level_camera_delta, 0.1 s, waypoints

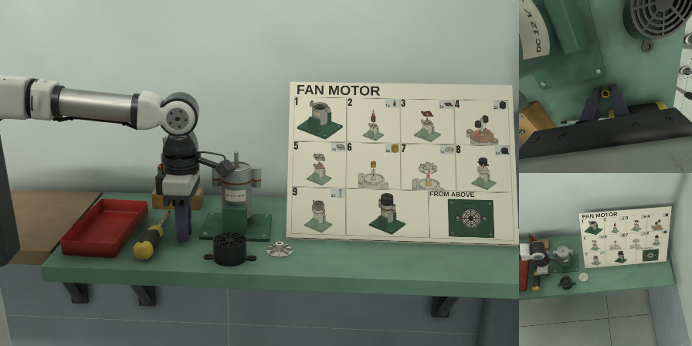R -138 459 945, 0 100 -1, -6 -1 -100, 21. Camera 472, 0 34 94, 100 0 0

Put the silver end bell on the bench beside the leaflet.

R500478500500499500500
